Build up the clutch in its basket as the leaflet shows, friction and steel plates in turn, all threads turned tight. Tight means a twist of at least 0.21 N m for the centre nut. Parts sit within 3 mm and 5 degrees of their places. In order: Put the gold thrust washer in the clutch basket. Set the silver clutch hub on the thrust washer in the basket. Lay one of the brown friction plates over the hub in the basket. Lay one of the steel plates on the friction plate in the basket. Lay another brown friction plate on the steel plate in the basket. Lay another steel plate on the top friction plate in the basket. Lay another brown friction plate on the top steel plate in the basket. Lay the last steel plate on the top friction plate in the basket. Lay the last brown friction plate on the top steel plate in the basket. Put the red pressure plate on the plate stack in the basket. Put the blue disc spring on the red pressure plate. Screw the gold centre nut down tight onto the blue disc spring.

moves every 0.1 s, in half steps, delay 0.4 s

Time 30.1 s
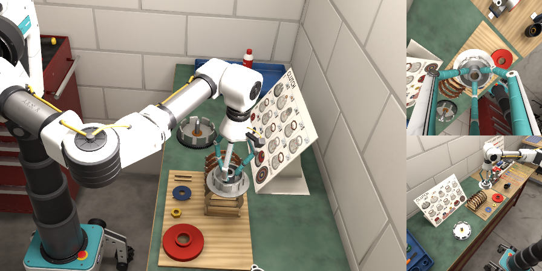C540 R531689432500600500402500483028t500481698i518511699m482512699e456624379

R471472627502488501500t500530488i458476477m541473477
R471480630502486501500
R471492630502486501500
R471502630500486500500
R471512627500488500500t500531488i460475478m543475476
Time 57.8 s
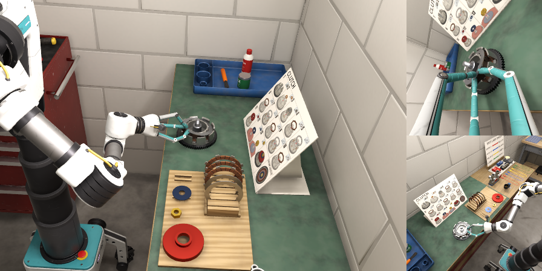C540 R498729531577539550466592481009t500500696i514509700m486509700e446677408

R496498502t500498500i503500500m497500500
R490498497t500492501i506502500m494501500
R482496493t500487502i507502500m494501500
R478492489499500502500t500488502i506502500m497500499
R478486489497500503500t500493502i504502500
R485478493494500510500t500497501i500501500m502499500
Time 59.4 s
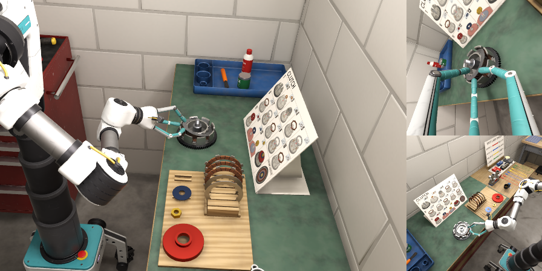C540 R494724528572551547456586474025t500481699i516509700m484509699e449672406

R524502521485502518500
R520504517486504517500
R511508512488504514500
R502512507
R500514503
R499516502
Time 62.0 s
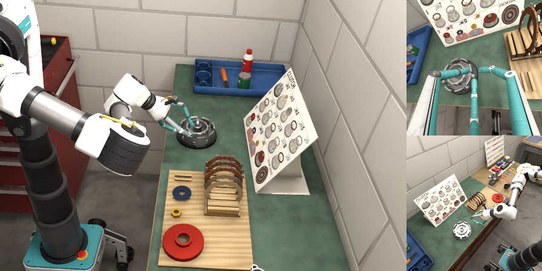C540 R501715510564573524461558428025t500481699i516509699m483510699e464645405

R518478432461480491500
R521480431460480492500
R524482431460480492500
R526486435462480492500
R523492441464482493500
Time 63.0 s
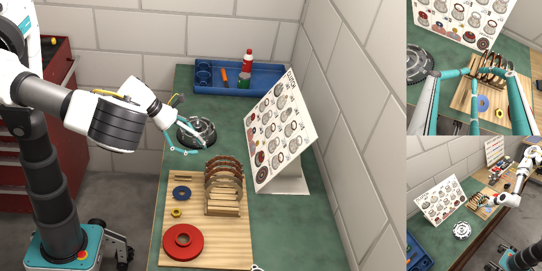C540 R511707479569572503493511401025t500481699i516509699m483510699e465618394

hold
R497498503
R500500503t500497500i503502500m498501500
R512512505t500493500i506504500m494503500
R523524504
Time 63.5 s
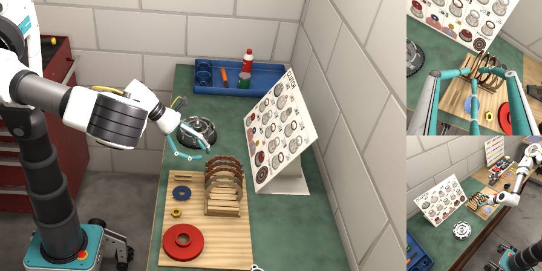C540 R514708474571571499498500400025t500481699i516509699m483510699e465616394

R530532505
R530530502t500499500
R526526501
R520520501
hold
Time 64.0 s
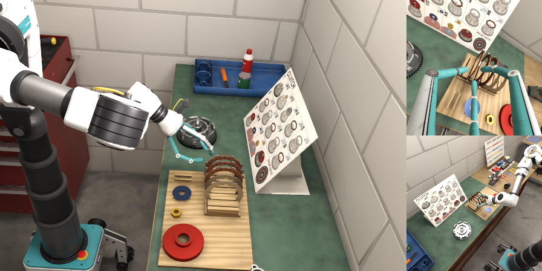C540 R517711474571571499498500400038t500475699i522513700m478512699e465617395

R503504503
hold
hold
Rt500512500i491495500m509495500
Rt500515498
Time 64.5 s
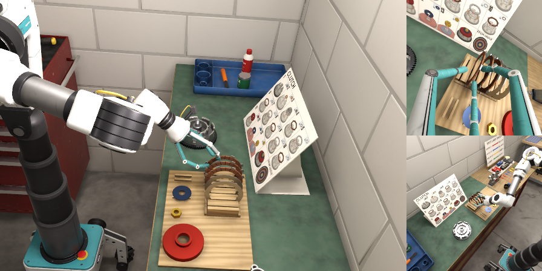C540 R522716474571571499498500400039t500474699i522513700m477513699e466620396

Rt500515498i493496500
Rt500515497
Rt500514497m503498500
Rt500515496
Rt500516495i500497499m504495499
Rt500517494i499493499m504492499
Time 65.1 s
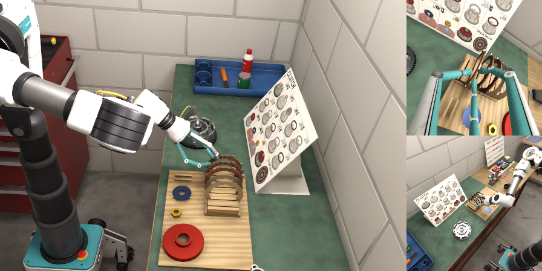C540 R522716474571571499498500400016t500489698i514508700m485509700e466620396

Rt500519491i499489498m504488497
Rt500521490i498485498m504485496
Ri498481497m504482495
Ri496480496m505480494
hold
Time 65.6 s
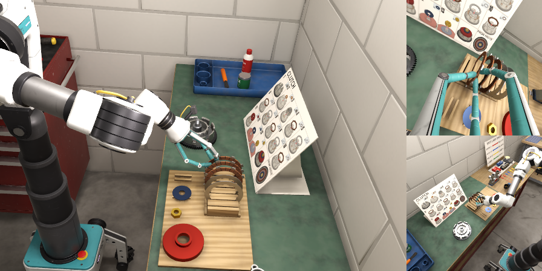C540 R522716474571571499498500400012t500500697i514512700m486512701e466620396

R499494502
R497480503
R497460503
R497438503
R498426506503500500500
R493432515512500505500
R488446527522500508500
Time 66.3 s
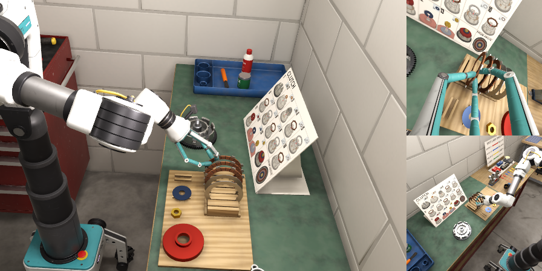C540 R522715474571571499498500400010t500500697i514510700m487510700e466620396

R484460541532500511500
R479468556538500511500
R476478563541500514500
R475486567541500514500
R475492567542500515500
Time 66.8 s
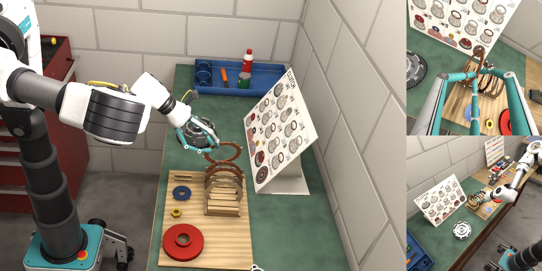C540 R521702477569573505498509400010t500500697i514510700m487510699e464611392

R475498567544500513500
R473504566544500513500
R473510566544500513500
R473516566542500512500
R474520565542500512500
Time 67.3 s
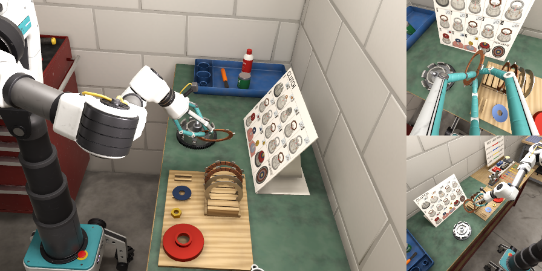C540 R515698493561574528495539408010t500500697i514510700m487510699e462615387

R474526565541500514500
R476530563542500515500
R475536560544500513500
R477540559544500513500
R479544553542500512500
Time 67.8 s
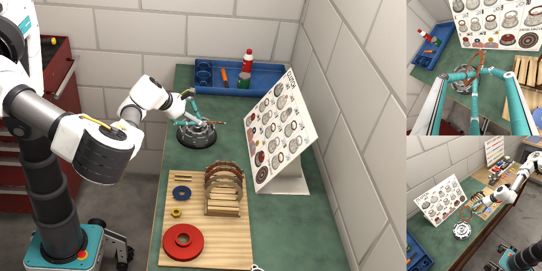C540 R509701509554567551489565425010t500500697i514510700m487510699e459630385

R481544547538500511500
R484542534531500510500
R489534522523502507500
R494520510
R496508505507500501500
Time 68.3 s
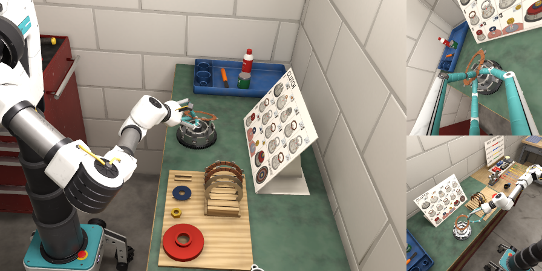C540 R505709523547553570480584449010t500500697i514510700m487510699e451652385

hold
hold
hold
R499516502503502497500
R496534502505504494500
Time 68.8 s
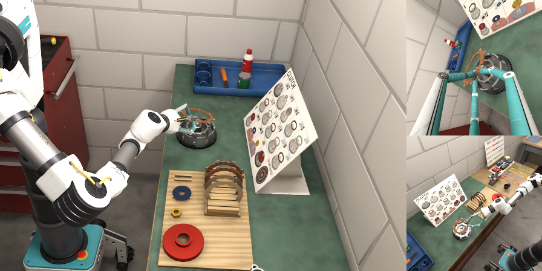C540 R503714526545545577477589461010t500500697i514510700m487510699e443667386

R494550500506506492500
R494550500508506491500
R494546500
R496540502
R497530500
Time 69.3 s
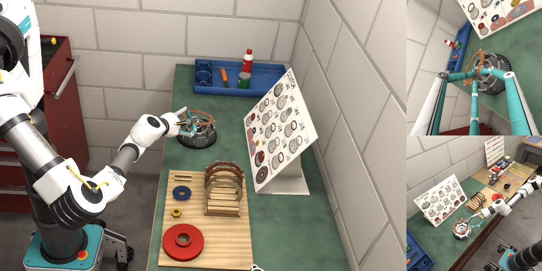C540 R503717526547544577477590463010t500500697i514510700m487510699e440671387

R499522502
hold
hold
hold
R499498502t500505498i500498499m500498500
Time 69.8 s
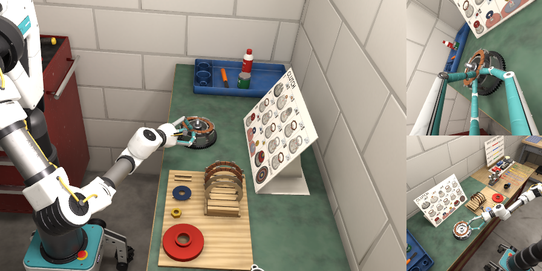C540 R503727526550539577480592466010t500500697i514510700m487510699e429683390

R499498502502500501500t500502499i500499500m500499500
Rt500499500i501500500m500499500
R499498502500500500500t500499500m499499500
Rt500499500i502500500m498500500
Rt500498500i503500500m497500500
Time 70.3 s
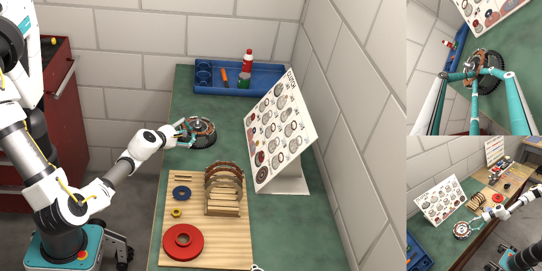C540 R503728526550539577480592466011t500500697i514511700m486511700e428684391

R494498495t500492500i506501499m494502499
R489496488t500486501m494501499
R486490483499500502500i503500500
R486482483495500503500t500493501i500499500
R490476487488500508500
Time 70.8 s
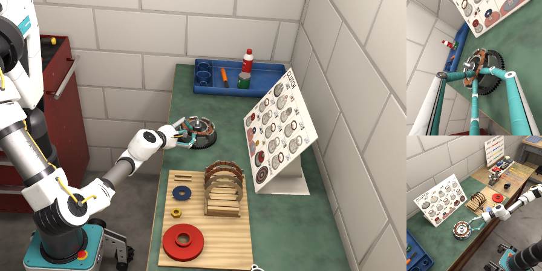C540 R503728526550539577480592467017t500496698i516512701m484512700e428684390

R492472494481500513500
R496472492486506514500t500499501i499499500m501499501
R496474486494512513500i498498500m502498501
R492478475506520515500i497498499m503498500
R494476466514528514500i497498500m504498500e453526476
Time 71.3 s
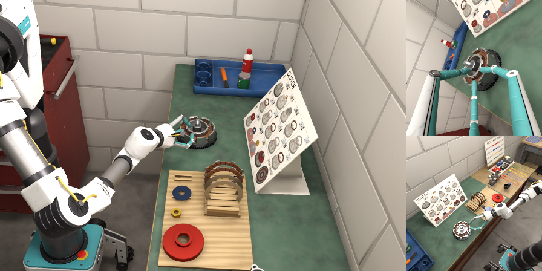C540 R500725523549543576477590463031t500482699i520512700m479513699e431679386

R496480458520534517500m503498500
R499480455521536515500
R500482453523536517500
R500482453521536515500
R500484453521536515500
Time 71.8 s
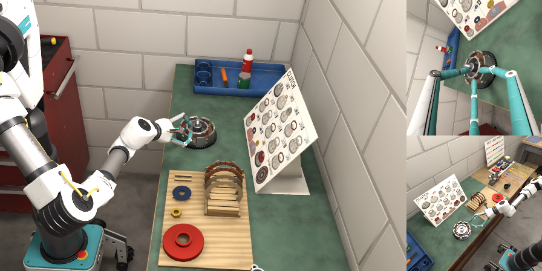C540 R500721517553549569462587468026t500481700i517510700m482510700e435672383

R502484454521536515500
R502486454524536515500
R502486454524536515500
R502488454523536517500
R502486454521536515500
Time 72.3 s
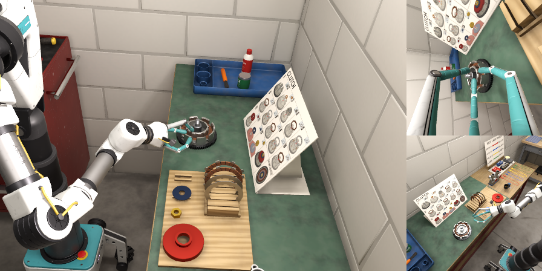C540 R501717505565546561446584495025t500481700i516509700m483509700e421680379

R505488454521536515500
R505488454521536515500
R505486454523536517500
R505486454523536517500
R505486454521536515500
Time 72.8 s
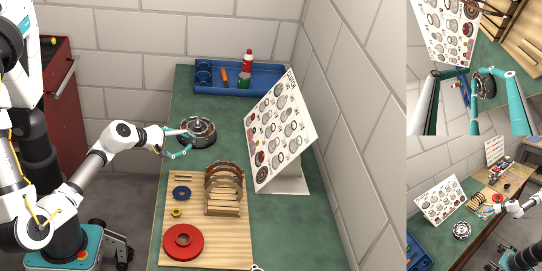C540 R503714495574544551439576522025t500481700i516509700m483509700e410685378

R505488454521536515500
R505488454520536517500
R506488455521536518500
R506488455521536518500
R507488454521536515500
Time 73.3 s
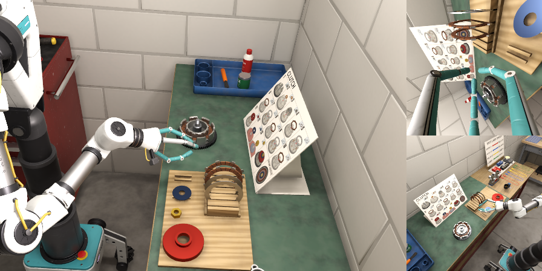C540 R504712482580547536441560554025t500481700i516509700m483509700e403689378

R507488454521536515500
R507490454521536515500
R509488455523536517500
R510490454521536518500
R512490452520536517500
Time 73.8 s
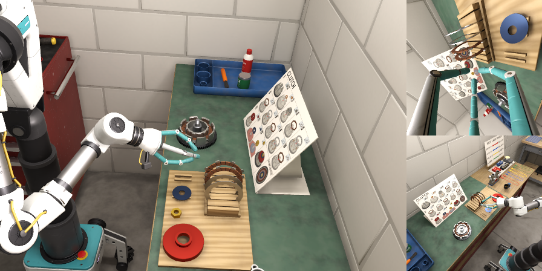C540 R506710470582553523452542577025t500481700i516509700m483509700e399692381

R510490454520536517500e499514526
R512492455521536515500
R515492455523536517500
R516496456521534515500
R517498462518532515500
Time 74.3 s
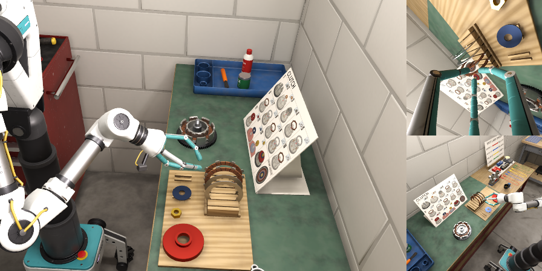C540 R509709459579560510472522593025t500481700i516509700m483509700e398695385

R515502470514526512500
R513502482511520509500
R508502491506512505500
R503500497
hold
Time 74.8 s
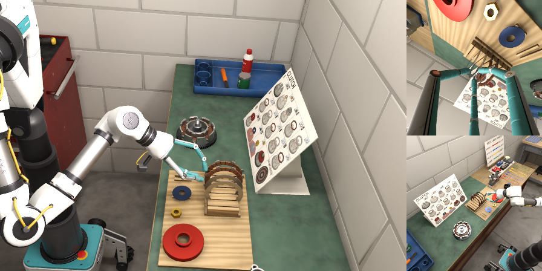C540 R512709448573569501495504600025t500481700i516509700m483509700e400698391

hold
R512512505t500498500i502501500m498501500
R526524503t500493500i506504500m494504500
R534532503
R533530501
R526524501
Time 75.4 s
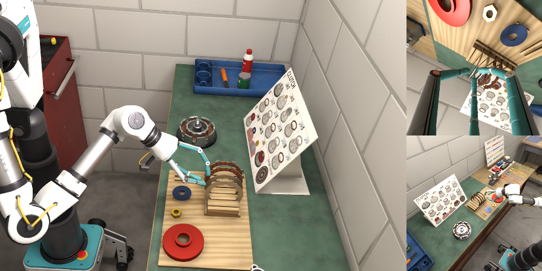C540 R513709446570571499502500600025t500481700i516509700m483509700e402699394

R520518501
R510512501
hold
hold
hold
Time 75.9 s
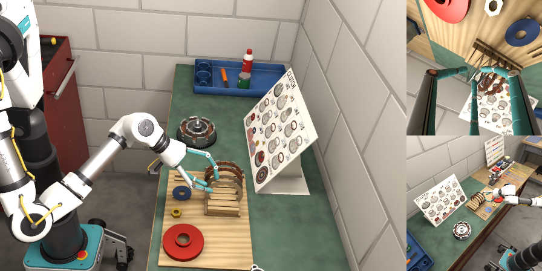C540 R520716446570571499502500600039t500474700i522513700m477513700e403699395

Rt500512500i491495500m509494500
Rt500515498
Rt500516497
Rt500516496
Rt500514497i500499500
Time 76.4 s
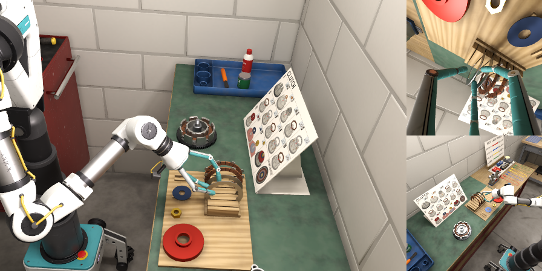C540 R521717446571571499502500600038t500475700i522513700m478513700e404699395

Rt500513497
Rt500514496i500497499m501498499
Rt500515495i500495499m501495498
Rt500517493i500492498m502492497
Rt500519491i499489498m502488497
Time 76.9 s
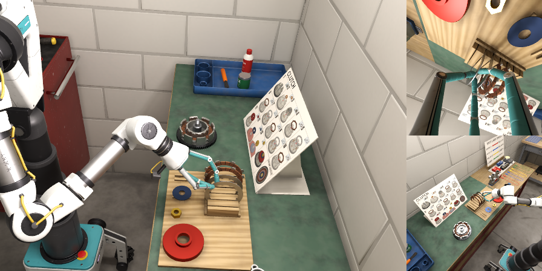C540 R521717446571571499502500600011t500498697i513510700m486510700e404699395

Rt500520490i499486497m503485497
Ri498484497m503482497
hold
R499494504
R497478503
R497456503498500499500
R497430503497498497500
R497414503493494496500t500507497i499497500m500497500
R496408507485484493500t500511495i499496500m500495499
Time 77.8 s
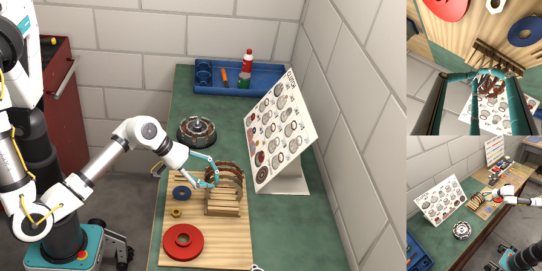C540 R521717446570571499502500600010t500501697i514510700m486510700e404698395

R491410516478476489500t500515492i498493499m501492498
R487416531472470487500t500518490i498489498m502489497
R484422544470466485500t500520489i497485497m502486496
R481434557470466485500t500519490i497482496m503483496
R479446569470466485500
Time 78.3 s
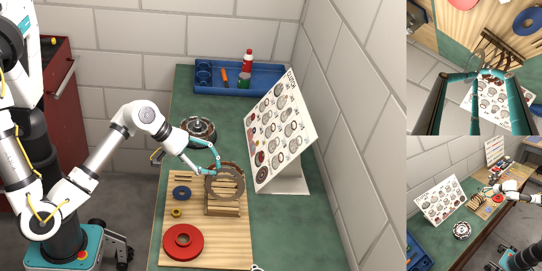C540 R521704446572569499498504600012t500501696i514511700m486511700e410696394

R474460577470466485500
R473472585470466485500
R473484587470466485500
R473494587472466484500
R472502586473466485500
